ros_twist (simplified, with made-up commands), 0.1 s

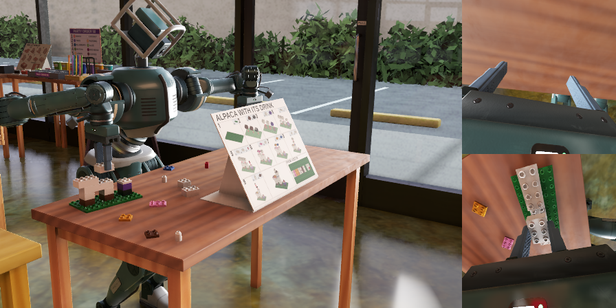R 328 -412 114, 1 0 -100, -100 7 -1, 30. L 269 351 117, -1 0 -100, 0 -100 0, 110. Base. Camera 1520 -1263 503, -62 74 -24, 77 64 1

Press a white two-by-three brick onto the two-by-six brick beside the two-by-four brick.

right_twist: {linear: {x: -0.008, y: -0.001, z: -0.021}, angular: {x: 0.03, y: 0.03, z: 0.00}}
right_gripper: {position: 0.000}
left_twist: {linear: {x: 0.000, y: 0.000, z: 0.000}, angular: {x: 0.00, y: 0.00, z: 0.00}}
left_gripper: {position: 0.110}
cmd_vel: {linear: {x: 0.000, y: 0.000}, angular: {z: 0.00}}
